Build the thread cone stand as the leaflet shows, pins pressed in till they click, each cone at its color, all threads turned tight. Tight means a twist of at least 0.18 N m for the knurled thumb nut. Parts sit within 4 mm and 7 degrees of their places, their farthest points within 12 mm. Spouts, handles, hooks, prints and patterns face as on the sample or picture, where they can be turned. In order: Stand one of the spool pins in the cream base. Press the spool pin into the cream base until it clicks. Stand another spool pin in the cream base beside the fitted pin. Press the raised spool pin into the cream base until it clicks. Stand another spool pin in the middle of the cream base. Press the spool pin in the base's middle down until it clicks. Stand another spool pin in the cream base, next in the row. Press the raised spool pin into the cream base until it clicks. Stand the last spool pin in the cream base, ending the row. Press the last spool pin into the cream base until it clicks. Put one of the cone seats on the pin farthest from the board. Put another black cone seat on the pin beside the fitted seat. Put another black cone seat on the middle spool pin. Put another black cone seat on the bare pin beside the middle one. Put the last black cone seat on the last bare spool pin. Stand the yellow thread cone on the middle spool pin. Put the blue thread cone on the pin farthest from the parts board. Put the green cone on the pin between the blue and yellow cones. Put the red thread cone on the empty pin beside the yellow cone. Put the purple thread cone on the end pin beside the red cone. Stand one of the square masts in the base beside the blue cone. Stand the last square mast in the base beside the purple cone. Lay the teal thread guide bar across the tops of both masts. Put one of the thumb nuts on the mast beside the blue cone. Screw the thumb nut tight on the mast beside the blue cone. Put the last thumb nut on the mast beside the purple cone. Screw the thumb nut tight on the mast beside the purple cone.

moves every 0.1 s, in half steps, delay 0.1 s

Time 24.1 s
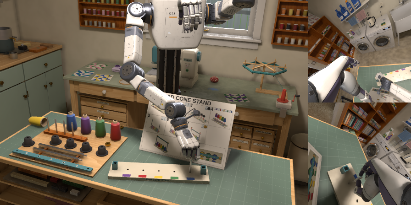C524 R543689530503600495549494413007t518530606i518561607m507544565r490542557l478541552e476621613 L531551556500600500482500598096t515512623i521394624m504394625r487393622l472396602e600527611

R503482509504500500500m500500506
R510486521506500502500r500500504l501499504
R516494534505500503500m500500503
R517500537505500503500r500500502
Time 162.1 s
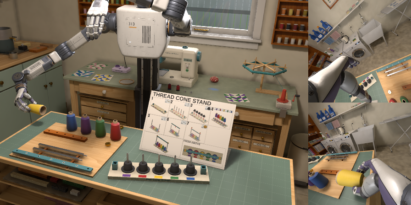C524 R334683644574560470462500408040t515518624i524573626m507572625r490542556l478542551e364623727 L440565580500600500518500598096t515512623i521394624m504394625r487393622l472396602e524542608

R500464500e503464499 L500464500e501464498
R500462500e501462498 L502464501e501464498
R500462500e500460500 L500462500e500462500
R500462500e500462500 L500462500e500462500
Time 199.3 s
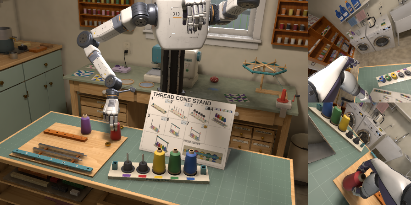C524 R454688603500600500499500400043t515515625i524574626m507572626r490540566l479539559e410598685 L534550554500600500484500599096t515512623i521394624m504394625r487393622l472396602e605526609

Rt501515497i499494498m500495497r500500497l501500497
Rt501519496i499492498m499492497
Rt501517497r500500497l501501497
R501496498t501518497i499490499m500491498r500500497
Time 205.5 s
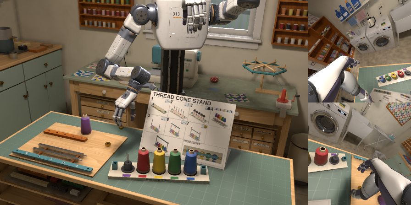C524 R470665575500600499428500431062t515508625i524585626m507585626r490540566l479539559e439630657 L535551554500600500484500599096t515512623i521394624m504394625r487393622l472396602e605526609

R427502579502516501500
R422504576500516500500
R423506571500516500500
R418506568502516501500
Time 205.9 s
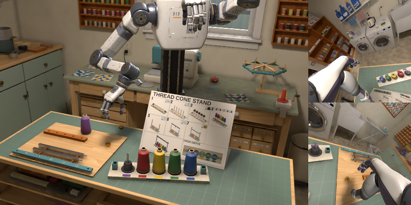C524 R453665592500600499420500441062t515508625i524585626m507585626r490540566l479539560e428622674 L534551554500600500484500599096t515512623i521394624m504394625r487393622l472396602e605526609

R415508564502516501500
R412510562500518500500e473446575
R411512557500518500500e479448570
R409516553502516501500e490454563
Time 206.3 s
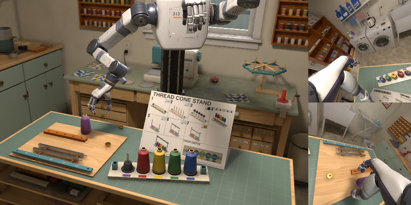C524 R435667606500600500413500451062t515508625i524585626m507585626r490540566l479539560e421611692 L534550554500600500484500599096t515512623i521394624m504394625r487393622l472396602e605526609

R411520549502516501500e499464557
R423522541499516502500e503474543
R441524528500514500500
R459524519500510500500
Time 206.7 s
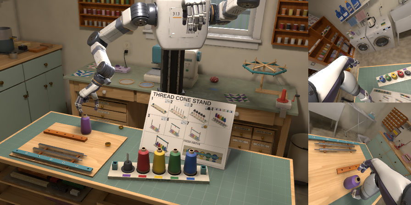C524 R418671616500600500408500462062t515508625i524585626m507585626r490540566l479539560e420603704 L534550554500600500484500599096t515512623i521394624m504394625r487393622l472396602e605526609

R475522510499508502500
R490514505
R499506502502502501500
hold
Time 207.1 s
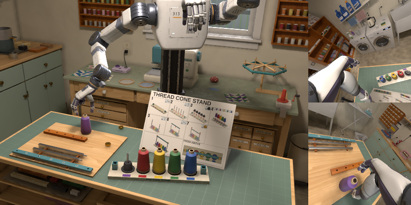C524 R413675618500600500406500466062t515508625i524585626m507585626r490540566l479539560e421603706 L534550554500600500484500599096t515512623i521394624m504394625r487393622l472396602e605526609

hold
hold
R501514498
R500530500t500504500i500495500m500495500
R502542501
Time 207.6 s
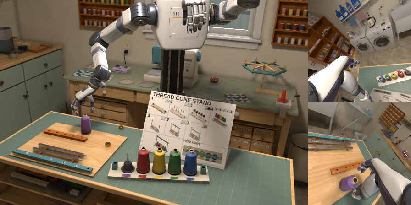C524 R413676618500600500406500466062t515508625i524585626m507585626r490540566l479539560e422604705 L534550554500600500484500599096t515512623i521394624m504394625r487393622l472396602e605526609

R500548500t500504500i500496500m500495500e509516494
R500542500t500504500i500495500m500494500e507514493
R500532500t500504500i500495500m500494500e508512495
R500518500t500504500i500495500m500494500e506508499
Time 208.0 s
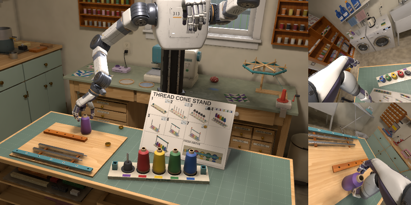C524 R413686618500600500406500466051t515513625i524579626m506579626r490540566l479539560e424608704 L534550554500600500484500599096t515512623i521394624m504394625r487393622l472396602e605526609

R500506500t500504500i500495500m500494500e500502500
Rt500504500i500494500m500494500
Rt500501500i500499500m500499500
Rt500508499i500497499m500497498r500500499l500500499
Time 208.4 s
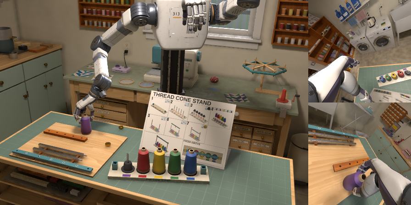C524 R413688618500600500406500466042t515516625i524573626m506572626r490540566l479539560e424609703 L534551554500600500484500599096t515512623i521394624m504394625r487393622l472396602e605526609

Rt501515497i499495498m500494497r500500497l500500497
Rt501519496i499492498m499492497l501500497
Rr500500497
R500496500i499490499m500490498r500500497l501501498
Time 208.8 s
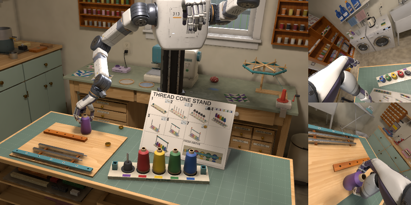C524 R413688618500600500406500466040t515518624i524573625m506572625r490540564l479539557e424609703 L534550554500600500484500599096t515512623i521394624m504394625r487393622l472396602e605526609

R501482498l501500498
R506466494500498500500r500500497l500500498
R517448478500496500500
R531436460500494500500t502518497i499491498r500501497l500500498e481494474
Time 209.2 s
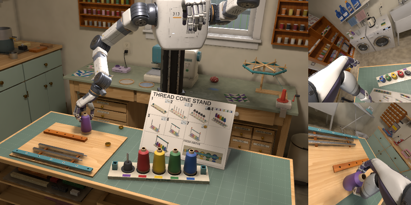C524 R414684618500600500406500466039t515518624i524573626m507571626r490540561l479540555e424608704 L534550554500600500484500599096t515512623i521394624m504394625r487393622l472396602e605526609

R545438441500492500500e481506452
R553450429500490500500r500501498l500501498e486518436
R558456421500490500500e492528424
R561462420500490500500e500532416
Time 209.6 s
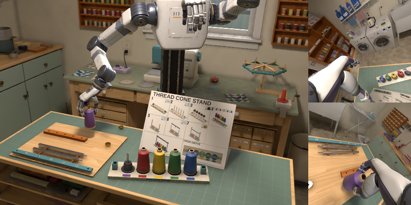C524 R422672606500600500408500460039t515517624i524572626m507571626r490541558l479540553e420609695 L534550554500600500484500599096t515512623i521394624m504394625r487393622l472396602e605526609

R561468420500492500500m499492497r500501499l500501499e509534413
R561472420500492500500e517534411
R562476419499490497500e526534409
R563478417499490497500r499501499e533534409
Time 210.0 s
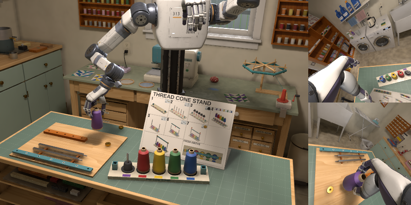C524 R435665589499600500411499454039t515517624i524572626m506571625r490542556l478542551e422616676 L534550554500600500484500599096t515512623i521394624m504394625r487393622l472396602e605526609

R563480417500492500500e540530409
R563484417500492500500e546526411
R563486417498490499500e549522413
R563488417498490499500e552516417
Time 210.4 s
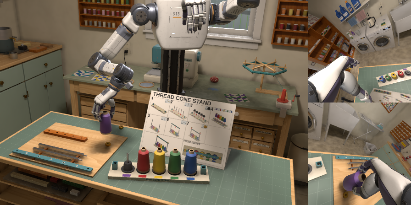C524 R449661571500600500414500449039t515517624i524572626m506571625r490542556l478542551e430623656 L534550554500600500484500599096t515512623i521394624m504394625r487393622l472396602e605526609

R563490417500492500500e556510417
R564494415500492500500e559506419
R563500417498490499500e558502428
R560504422498490499500e557498434
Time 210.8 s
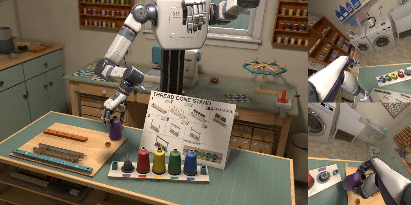C524 R462659552500600501418500443039t515517624i524572626m506571625r490542556l478542551e442625638 L534550554500600500484500599096t515512623i521394624m504394625r487393622l472396602e605526609

R554508432498490499500e552494446
R541512448498492499500e541494460
R526518467498494499500
R514520483
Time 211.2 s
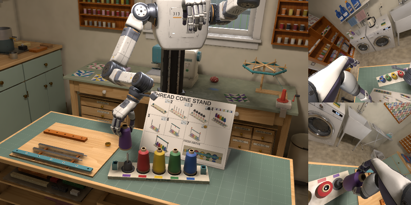C524 R474661537500600500422500437039t515517624i524572626m506571625r490542556l478542551e453624625 L535550554500600500484500599096t515512623i521394624m504394625r487393622l472396602e605526609

R507514493500498500500
hold
hold
hold
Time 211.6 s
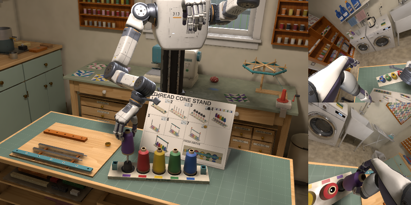C524 R476664535500600500423500436039t515517624i524572626m506571625r490542556l478542551e455624624 L534550554500600500484500599096t515512623i521394624m504394625r487393622l472396602e605526609

hold
R497502498t500519496m501492497r500501500
R496508495
R498518496
R501528498
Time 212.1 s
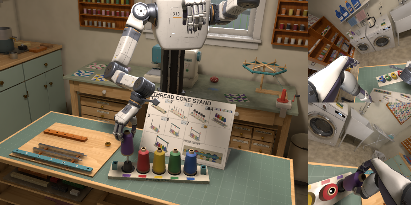C524 R475665534500600500423500436039t514517624i524572626m507571625r490543556l478542551e455624624 L534550554500600500484500599096t515512623i521394624m504394625r487393622l472396602e605526609

R502542501
R502554501t502518497
R499558502
R500552500
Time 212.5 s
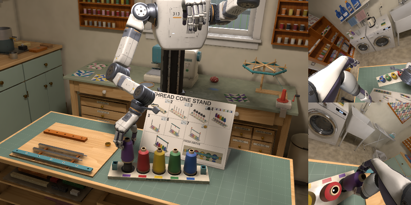C524 R475675534500600501423501436039t514517624i524572626m507571625r490543556l478542551e457626625 L534550554500600500484500599096t515512623i521394624m504394625r487393622l472396602e605526609

R500540500
R502528501
R500520500
R500516500t503519497m499492498
